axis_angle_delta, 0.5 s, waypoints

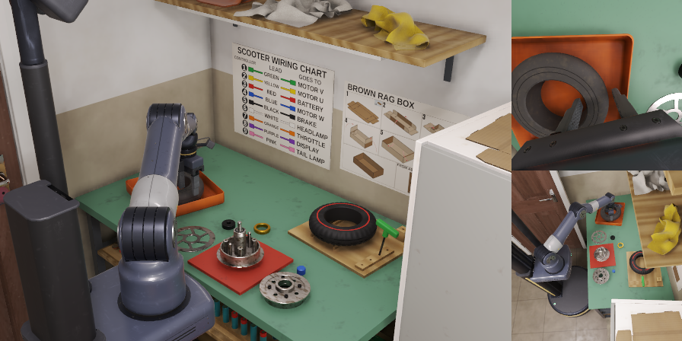R 530 465 59, 0 1 -100, 3 -100 -1, 57. Base. Camera -595 -1011 1060, 62 64 -45, 72 -70 -1

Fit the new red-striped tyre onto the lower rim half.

position: 3.6 -6.3 5.0; rotation: -0.15 0.40 0.90 0.1
base: 0.0 0.0 0.0
